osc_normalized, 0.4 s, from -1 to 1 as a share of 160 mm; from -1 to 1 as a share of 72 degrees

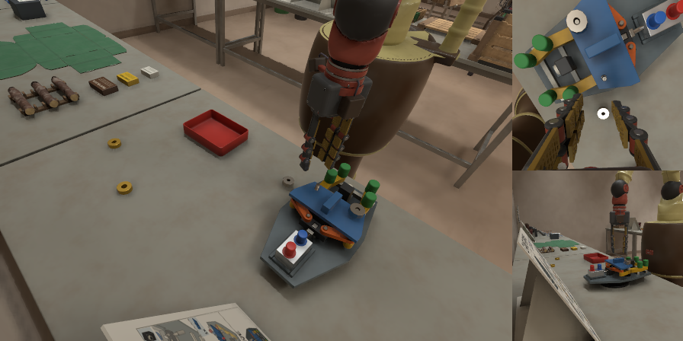R 501 93 140, 1 0 -100, 88 -48 1, 41. Base. Camera 927 226 504, -60 -39 -70, -61 79 8

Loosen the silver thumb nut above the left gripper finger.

[0.159, 0.491, 0.040, -0.005, -0.001, -0.200, 0.38, 0.000, 0.000, 0.000]
